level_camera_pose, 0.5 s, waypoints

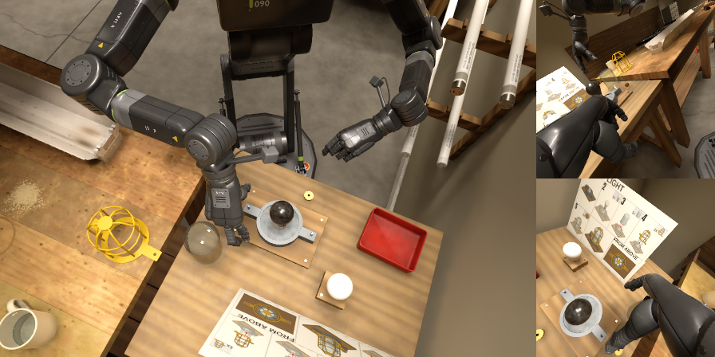R -20 762 254, 25 95 19, -7 21 -97, 96, tips 15 -12 123, 23 101 126, 6 106 125, -10 40 66, -22 39 60. L 217 889 485, -35 94 0, 81 31 50, 27, tips 15 -18 124, 16 -76 125, 6 -44 74, -10 -40 66, -22 -39 60. Base. Camera 947, 4 91 40, 100 -4 0
R495691314525595519493521403096t500500500i500500500m500500500r500500500l500500500 L554722371465594500581531550027t500500500i500500500m500500500r500500500l500500500 B500500500

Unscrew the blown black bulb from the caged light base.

R517697321517597519436526427096i500504499m500501500l500500499 L555722371465594500581530551027l501500499
